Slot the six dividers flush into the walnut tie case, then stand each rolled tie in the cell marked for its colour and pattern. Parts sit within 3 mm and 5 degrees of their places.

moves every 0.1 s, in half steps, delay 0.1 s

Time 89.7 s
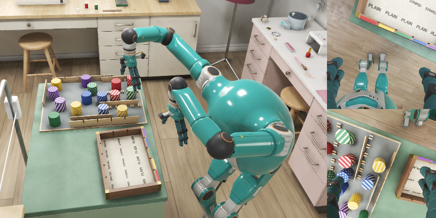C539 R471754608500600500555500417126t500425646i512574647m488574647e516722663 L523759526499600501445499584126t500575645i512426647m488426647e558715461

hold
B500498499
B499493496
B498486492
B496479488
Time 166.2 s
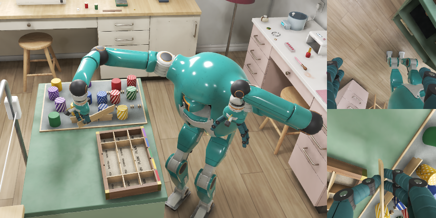C539 R424782559499597524436481574000t500493644i512508646m488507646e434731616 L580752516499600500416499555126t500575645i512426647m488426647e649720502

R575500425499534499500i500477487m500478488
R577500427497534497500
R577502427497534497500
R572508431499532499500
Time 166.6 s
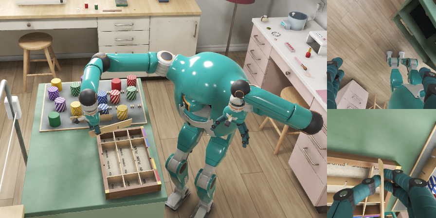C539 R441783543506597522456482588000t500493644i512507646m488507646e439732602 L580752516499600500416499555126t500575645i512426647m488426647e649720502

R565520438499528499500
R541538459499518499500
R516550485497508500500
R501538499
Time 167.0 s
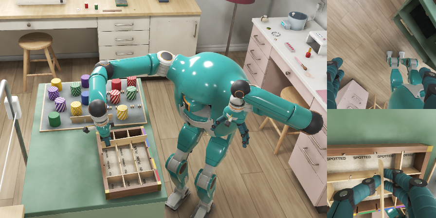C539 R452788531510597521472483594000t500493644i512507646m488507646e442736594 L580752516499600500416499555126t500575645i512426647m488426647e649720502

R500514500500500500500
R501502499500500500500
hold
hold
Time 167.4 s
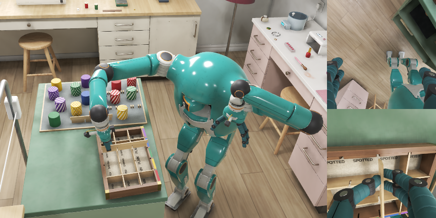C539 R452792531510597520472483595000t500493644i512507646m488507646e442737594 L580752516499600500416499555126t500575645i512426647m488426647e650720502

R497502500497502500500
R497506500494502500500
R499508501
R500510500
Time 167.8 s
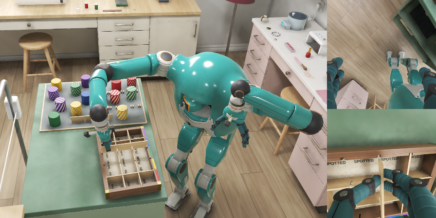C539 R452793531510598518473486595000t500493644i512507646m488507646e441737595 L580752516499600500416499555126t500575645i512426647m488426647e650720502

R499510499500502500500
R500510500
R500510500t500526484
R500510500
